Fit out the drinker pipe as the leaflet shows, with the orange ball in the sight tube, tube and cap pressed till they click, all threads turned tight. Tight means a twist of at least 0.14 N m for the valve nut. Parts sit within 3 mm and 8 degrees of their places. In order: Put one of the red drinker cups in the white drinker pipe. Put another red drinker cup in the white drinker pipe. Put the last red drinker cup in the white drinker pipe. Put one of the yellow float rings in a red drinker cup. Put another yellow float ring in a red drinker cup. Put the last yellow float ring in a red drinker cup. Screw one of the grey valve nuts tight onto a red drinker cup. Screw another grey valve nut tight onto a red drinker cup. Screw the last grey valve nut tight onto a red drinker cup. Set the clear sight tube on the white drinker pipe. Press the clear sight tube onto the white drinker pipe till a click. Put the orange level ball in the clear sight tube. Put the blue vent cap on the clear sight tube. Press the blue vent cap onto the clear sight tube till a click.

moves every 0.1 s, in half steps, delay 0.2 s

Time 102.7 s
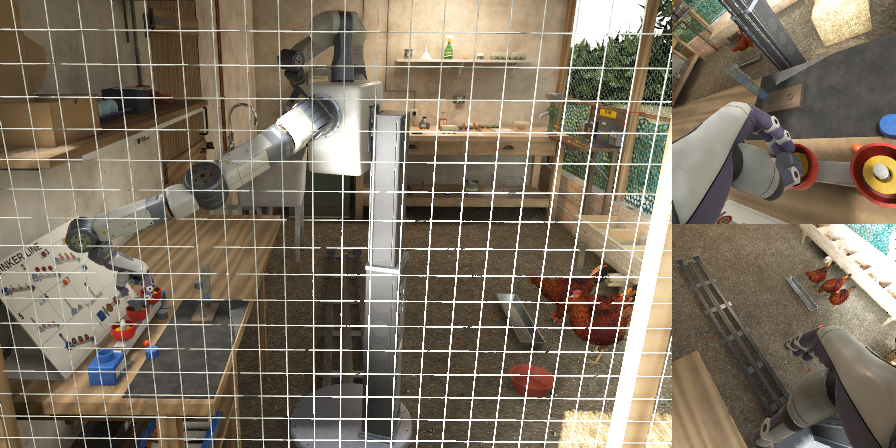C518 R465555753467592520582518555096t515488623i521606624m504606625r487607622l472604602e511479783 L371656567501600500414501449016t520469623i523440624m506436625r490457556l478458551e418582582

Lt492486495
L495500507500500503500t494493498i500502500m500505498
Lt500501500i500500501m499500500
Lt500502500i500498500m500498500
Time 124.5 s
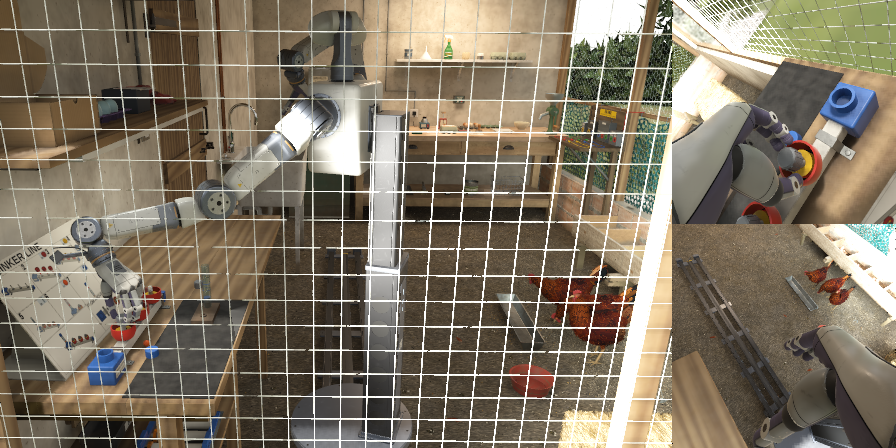C518 R465555753467592520582518555096t515488623i521606624m504606625r487607622l472604602e511479783 L370655543500600500411500546036t515479624i524428625m506428625r490460566l479460559e420594592

hold
Li500501500m500501500
Lt500496500i500505500m500505500
hold
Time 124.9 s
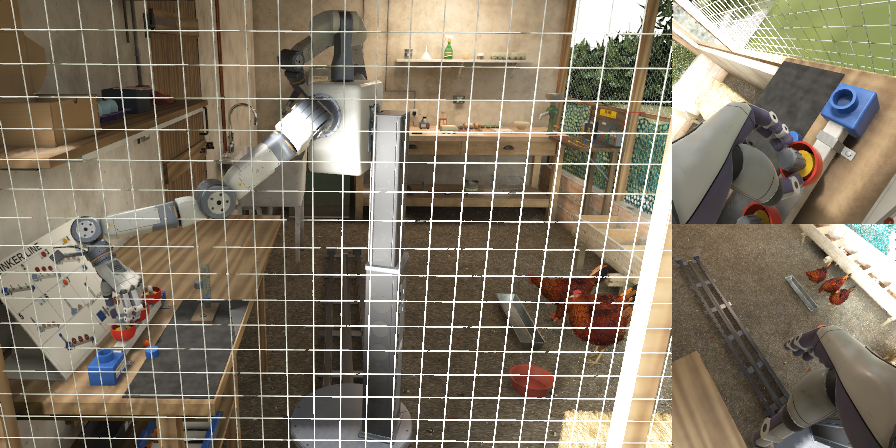C518 R465555753467592519582518555096t515488623i521606624m504606625r487607622l472604602e511479783 L370655543500600500411500546036t515479624i524428625m506428625r490460566l479460559e420594592

Lt500496500i500505500m500505500
Lt500497500i500505500m500505500
Lt500497500i500505500m500505500
Lt500497500i500505500m500505500
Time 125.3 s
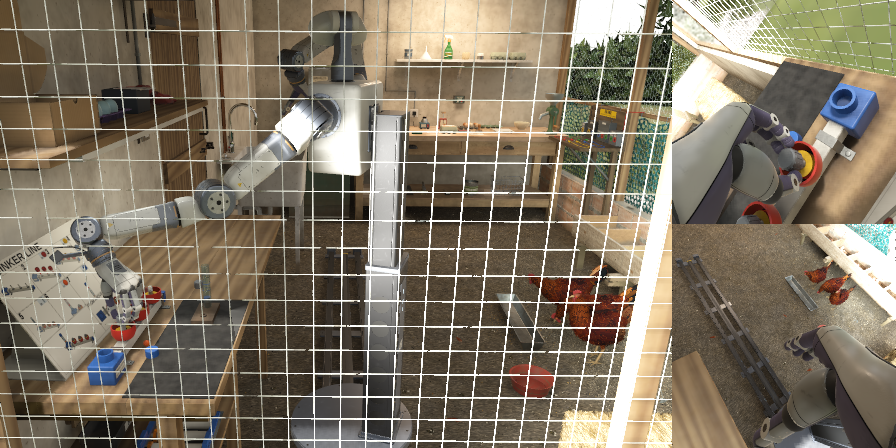C518 R465555753467592520582518555096t515488623i521606624m504606625r487607622l472604602e511479783 L370655543500600500411500546027t515475624i524433625m506433625r490460566l479460559e420594592

Lt500501500i500501499m500501499
Lt500494499i499504499m500503499r500500499
Lt501487497i499507498m500506497r500500497l500500498
Lt501483495i499509497m499509496
L499500502500512500500r500500497l501500497
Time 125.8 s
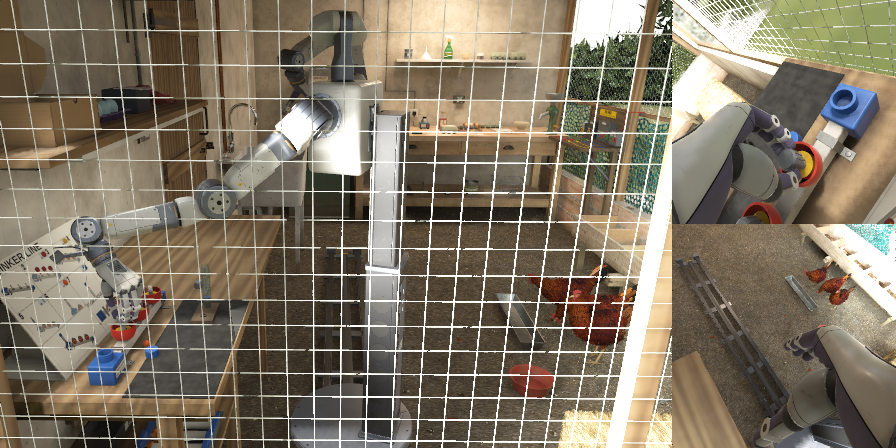C518 R465555753467592520582518555096t515488623i521606624m504606625r487607622l472604602e511479783 L370655543500600500411500546021t515473624i524436626m506436625r490460565l479460559e420594592

L499500502500530500500t501484496i498510498m499509497r500500497
L500500500500558500500i498510498m500509497r500500497l501499498
L500500500500588500500i498510497r500500497l500500498
L500500500500604500500r500500497l500500498e607574473
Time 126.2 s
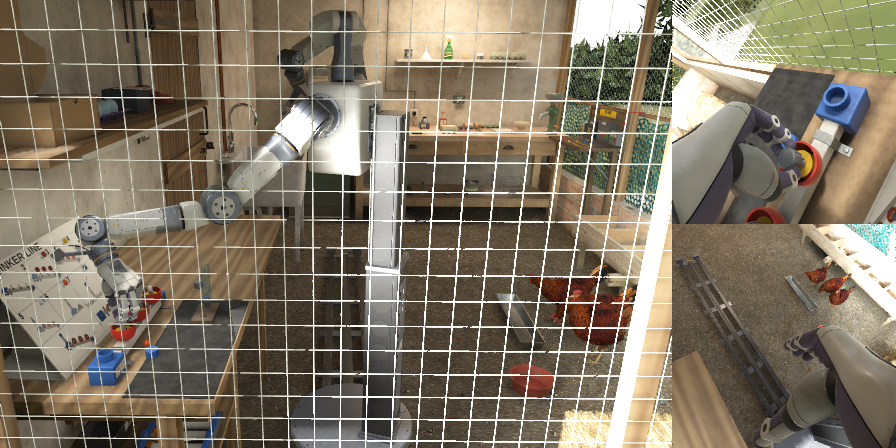C518 R465555753467592520582518555096t515488623i521606624m504606625r487607622l472604602e511479783 L370655543500600500420500560019t515471624i524437626m506437625r490460561l479460556e423597593

L500502500500608500500
L500500500500608500500t501484495r500499498l500499498
L500500500502610501500
L499500502502610501500e604498429
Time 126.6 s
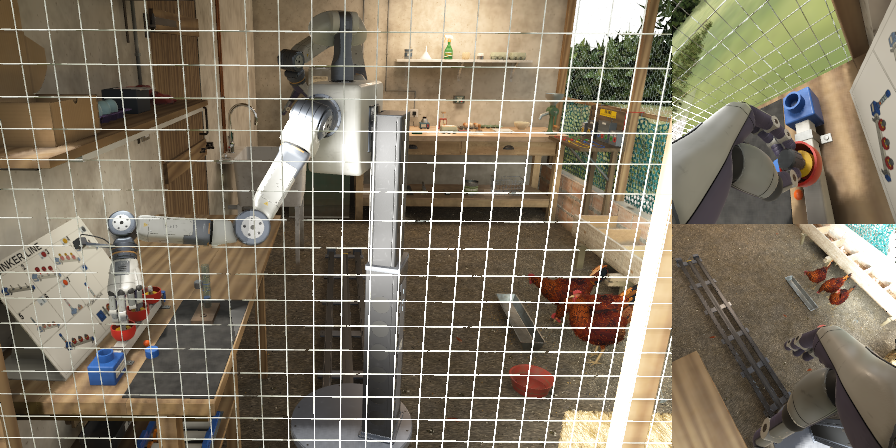C518 R465555753467592519582518555096t515488623i521606624m504606625r487607622l472604602e511479783 L370655543500600500483500599019t516472624i524437626m506437625r490460558l479460553e444612588

L499500502502610501500r499499499l500499499
L500500500502610501500
L500500500502610501500
L500500500502602501500r500498499
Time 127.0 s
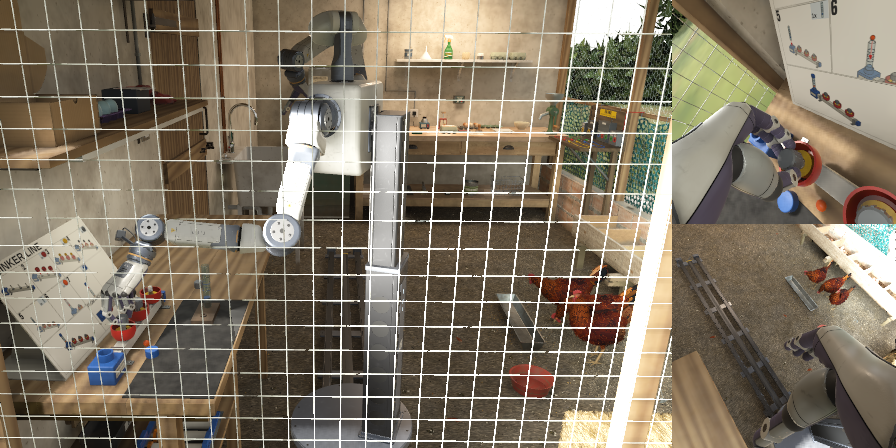C518 R465555753467592519582518555096t515488623i521606624m504606625r487607622l472604602e511479783 L370655543501600500561499579019t516471624i524437626m506437625r490459557l478459552e465613574

L500500503502594501500
L500500500502580501500
L500500500502546501500
L500498500502516501500
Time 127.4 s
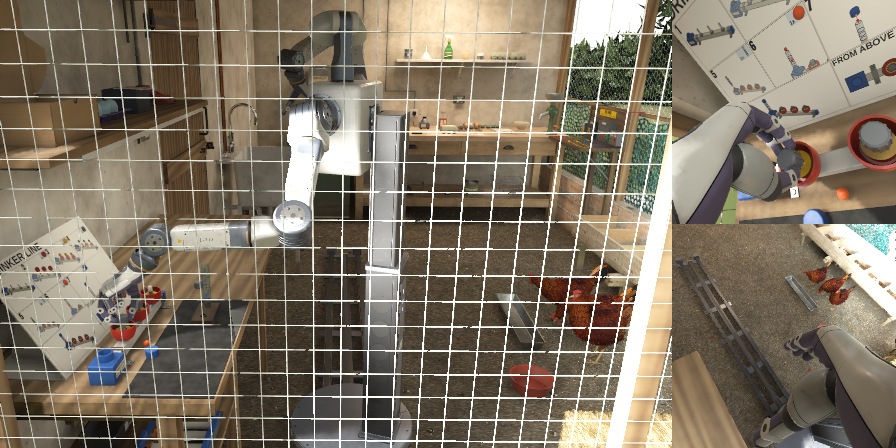C518 R465555753467592520582518555096t515488623i521606624m504606625r487607622l472604602e511479783 L370655543501600499599499517019t515471624i524437626m506436625r490457556l478458551e475601558

L500498500502502501500
hold
Lt501489497i499507498m500507497
L500500500500496500500t500497499i500502499m500502499
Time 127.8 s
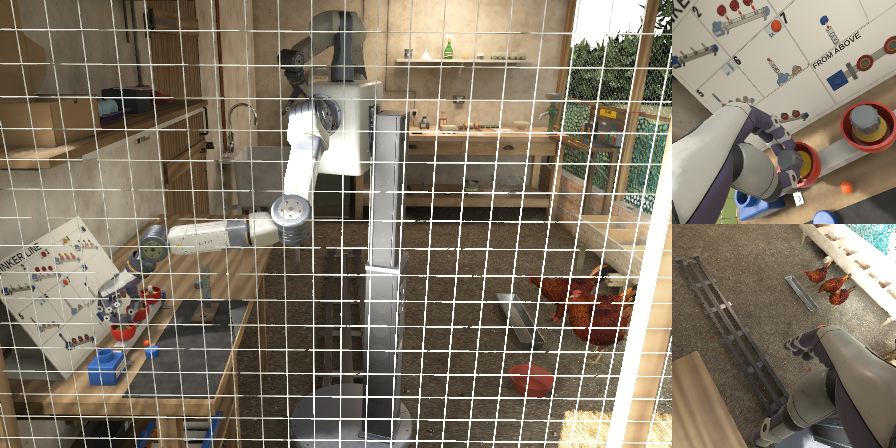C518 R465555753467592520582518555096t515488623i521606624m504606625r487607622l472604602e511479783 L370655543500600500600500503019t515471624i524437625m506437625r490457556l478458551e474596555

L500500500500492500500t500501500i500499500m500499500
L500500500501490498500t500503500i500496500m500497500
L500500500501482498500t500505500i500493500m500494500
L498500499500454500500t501507500i500492500m500492500r500500503l500500503
